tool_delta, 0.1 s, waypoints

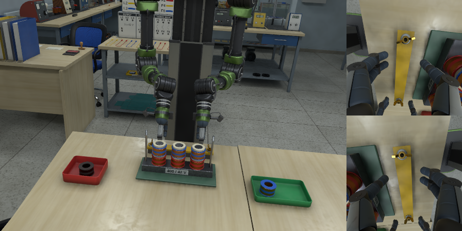R -18 658 1184, 0 100 3, 9 -3 100, 68, tips 0 -43 145, 12 42 147, -12 41 147. L 153 652 1165, 1 100 3, -8 3 -100, 68, tips 0 43 146, 12 -42 147, -12 -42 147. Base. Camera 1491, 2 42 91, 100 -5 0

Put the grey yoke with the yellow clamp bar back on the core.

R499499499500500500501t500500500i500501500m500500500 L498497508500500499500t500501500i500500500m500500500 B500500500
